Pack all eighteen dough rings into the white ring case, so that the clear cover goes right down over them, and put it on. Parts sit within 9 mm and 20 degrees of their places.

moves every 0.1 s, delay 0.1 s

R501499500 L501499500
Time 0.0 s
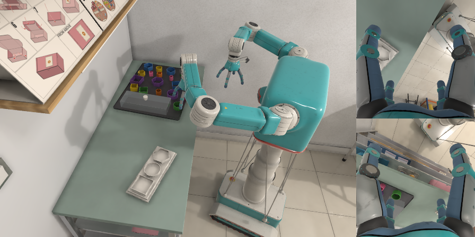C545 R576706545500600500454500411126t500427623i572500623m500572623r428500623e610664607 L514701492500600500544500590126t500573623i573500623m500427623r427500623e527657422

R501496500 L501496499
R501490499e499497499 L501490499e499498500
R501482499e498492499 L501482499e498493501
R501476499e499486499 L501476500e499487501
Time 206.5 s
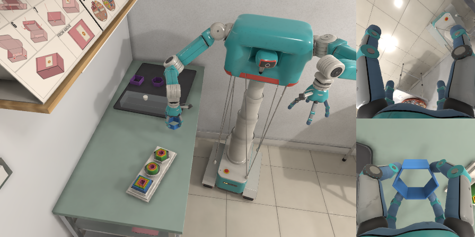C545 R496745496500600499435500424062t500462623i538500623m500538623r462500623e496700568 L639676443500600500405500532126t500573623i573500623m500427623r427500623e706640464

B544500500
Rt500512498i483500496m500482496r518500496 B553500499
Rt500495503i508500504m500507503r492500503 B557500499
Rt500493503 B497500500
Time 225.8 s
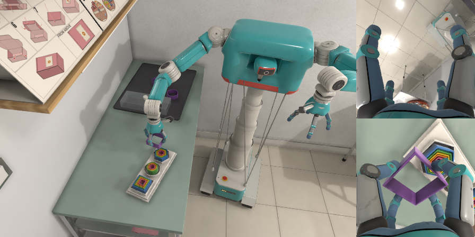C545 R474741460500600500457501410069t500458623i541500623m500541623r459500623e492686532 L633677426500600500405500532126t500573623i573500623m500427623r427500623e700640447

R504512488
R501507497
hold
hold
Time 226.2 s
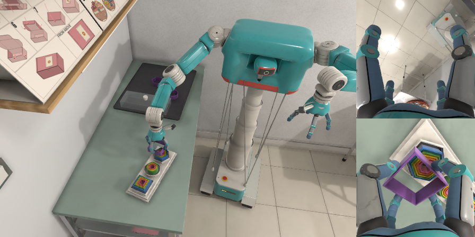C545 R476745454500600500457500410069t500458623i541500623m500541623r459500623e498686523 L633677426500600500405500532126t500573623i573500623m500427623r427500623e700640447

hold
hold
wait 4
B503500500
B514500500
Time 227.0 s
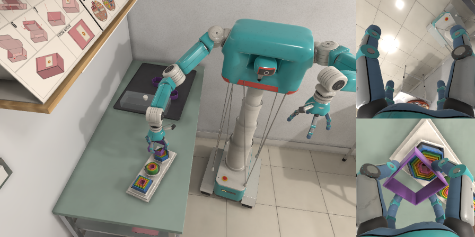C545 R476745454500600500457500410069t500458623i541500623m500541623r459500623e498686523 L633677426500600500405500532126t500573623i573500623m500427623r427500623e700640447

R500499500 B527500500
R499501497501501500500 B539500503
B549501504
B556501504
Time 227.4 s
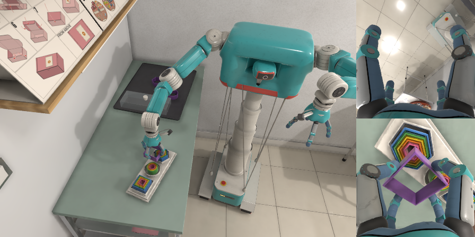C545 R471745442500600500456500410069t500458623i541500623m500541623r459500623e493686514 L628677413500600500405500533126t500573623i573500623m500427623r427500623e696640436

B559501504
B557501504
B553501504
B544501503
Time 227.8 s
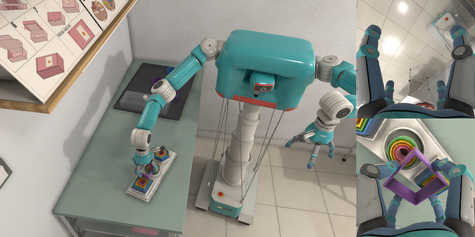C545 R463745418500600500456500410069t500458623i541500623m500541623r459500623e485686490 L620677389501600500405500532126t500573623i573500623m500427623r427500623e688640414

B532502501
B519502499
R501497503
hold
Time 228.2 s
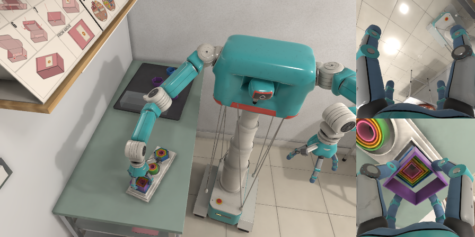C545 R460746405500600501457501410069t500458623i541500623m500541623r459500623e481686475 L617677378501600500405500531126t500573623i573500623m500427623r427500623e685640401

hold
hold
hold
hold
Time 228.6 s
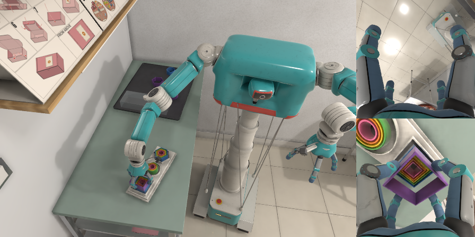C545 R460745406500600501457500410069t500458623i541500623m500541623r459500623e481686475 L617677378500600500405500531126t500573623i573500623m500427623r427500623e684640400

hold
hold
hold
hold
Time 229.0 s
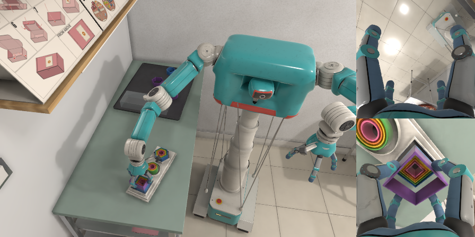C545 R460745406500600500456500410069t500458623i541500623m500541623r459500623e481686475 L617677378500600500405500532126t500573623i573500623m500427623r427500623e684640400

R501501502 B500500500
R502504503499500500500
R502507502
R501509501
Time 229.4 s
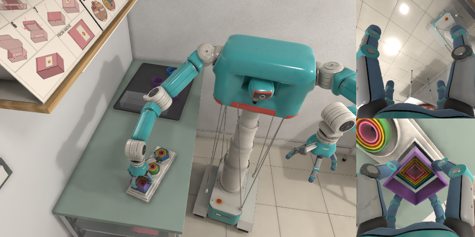C545 R460747407500600500456500410069t500458623i541500623m500541623r459500623e481687476 L617677378500600500405500532126t500573623i573500623m500427623r427500623e684640400

R501511502
R501511502
R501510502
R500509502
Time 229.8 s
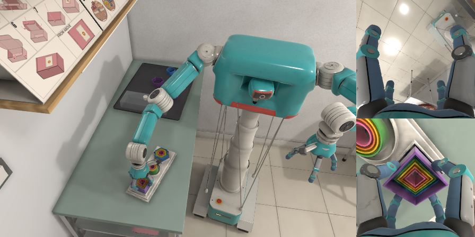C545 R460752407500600500456500410069t500458623i541500623m500541623r459500623e482689476 L617677378500600500405500532126t500573623i573500623m500427623r427500623e684640400

R500508501
R501506500
R500502501
hold
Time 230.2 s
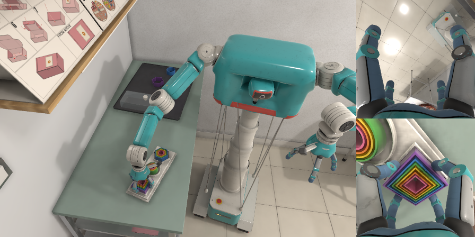C545 R460756407500600500456500410069t500458623i541500623m500541623r459500623e484690475 L617677378500600500405500532126t500573623i573500623m500427623r427500623e684640400

R500499501
hold
Rt500508499i487500498m500487498r513500498
Rt500503500i495500500m500495500r505500500
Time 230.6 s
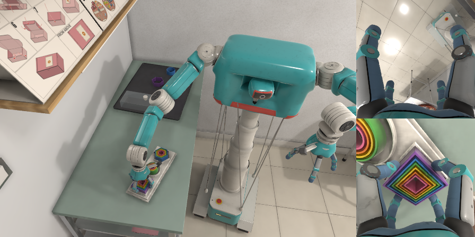C545 R460756407500600500456500410069t500458623i541500623m500541623r459500623e484690475 L617677378500600500405500532126t500573623i573500623m500427623r427500623e684640400

Rt500499500i501500500m500501500r499500500
Rt500498500i502500500m500502500r498500500
R500497501t500497500i503500500m500503500r497500500
R500489501t500496500i504500500m500504500r496500500
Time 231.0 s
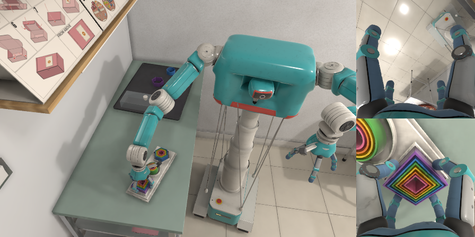C545 R460756407500600500456500410073t500456623i543500623m500543623r457500623e484690475 L617677378500600500405500532126t500573623i573500623m500427623r427500623e684640400

R500479502t500495500i506500500m500506500r494500500
R501469510
R502463520500501500500i503500500
R502471537500503499500
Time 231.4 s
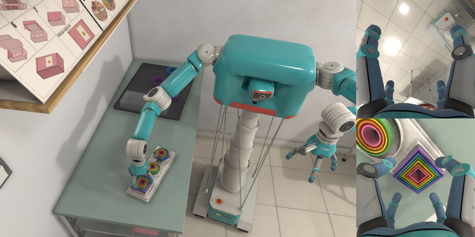C545 R461746410500600500456499410083t500451623i549500623m500548623r452500623e480689479 L617677378500600500405500532126t500573623i573500623m500427623r427500623e684640400

R502483552500503499500
R502493559500503499500
R503497559500504500500
R503499559501504500500e486498559
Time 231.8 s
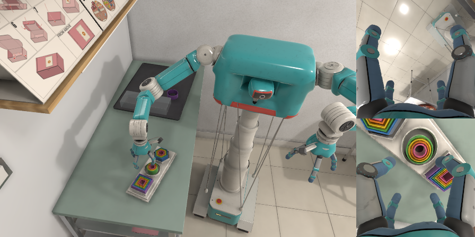C545 R461740432500600499452499412084t500451623i549500623m500549623r451500623e469691501 L617677378501600500405500532126t500573623i573500623m500427623r427500623e684640400

R503499559501503499500
R502499559500504499500
R501499559500504499500
R500499559500504499500
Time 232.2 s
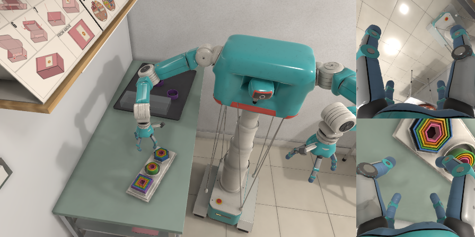C545 R462740457500600499447499415084t500451623i549500623m500549623r451500623e465689527 L617677378501600500405500532126t500573623i573500623m500427623r427500623e684640400

R500499559501504500500
R500500559501503500500
R499500559500503500500
R499499559500504500500e520481554
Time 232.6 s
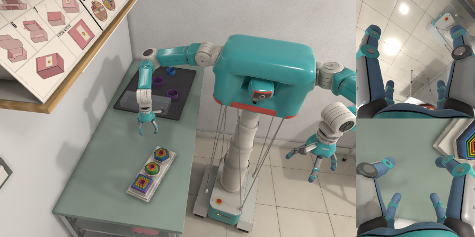C545 R463740483500600499443499418084t500451623i549500623m500549623r451500623e466679552 L617677378501600500405500532126t500573623i573500623m500427623r427500623e684640400

R499499559501504500500
R498500560501504500500
R498500560501504500500
R498499560501504500500e544504546
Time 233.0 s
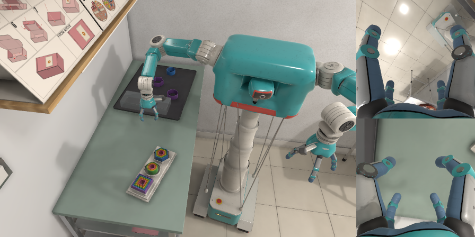C545 R462740508500600499438499421084t500451623i549500623m500549623r451500623e477672575 L617677378501600500405500532126t500573623i573500623m500427623r427500623e684640400

R498499559500503500500e554523540
R502500558500503500500e560533532
R506500559501504500500e563534524
R510499557501504500500e562531516
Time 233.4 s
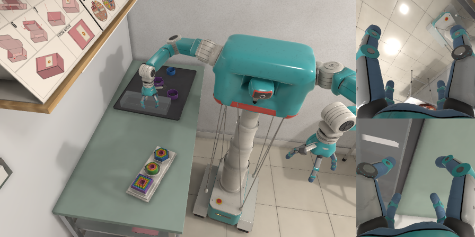C545 R462740534500600499434499425084t500451623i549500623m500549623r451500623e500679593 L617677378501600500405500532126t500573623i573500623m500427623r427500623e684640400

R513500556501504500500e559524510
R515500556501503500500e555513508
R516500556501503500500e550508505
R516499556501504500500e547511499
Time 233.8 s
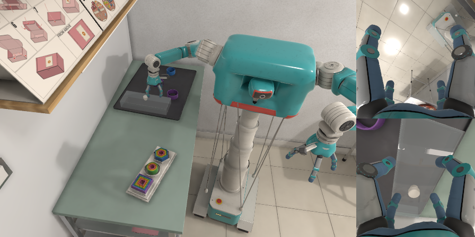C545 R468740560500600499430500428084t500451623i549500623m500549623r451500623e526689599 L617677378501600500405500532126t500573623i573500623m500427623r427500623e684640400

R516499556500504500500e541508497
R515500556500503500500e534506496
R515500556501503500500e528507494
R515499556501504500500e522504495
